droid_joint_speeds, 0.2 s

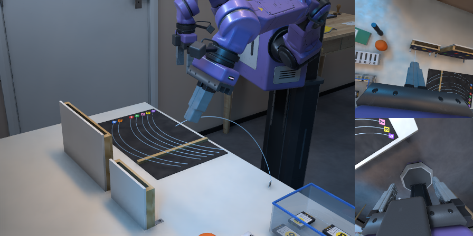R joints 152 12 53 115 -13 -72 86, 358 -10 139, 0 0 -100, 0 -100 0, 94. L joints 151 41 -6 52 2 -76 -172, 582 616 242, 44 3 -90, 28 -96 10, 0. Torso joints 587. Camera 900 1374 613, -32 -85 -42, -94 34 2

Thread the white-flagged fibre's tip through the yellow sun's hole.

[-0.01, 0.01, -0.01, 0.01, -0.01, 0.01, -0.01, 0.00, 0.00, 0.46, 0.49, 0.56, -1.03, 0.65, 0.07, 1.00, 0.003]
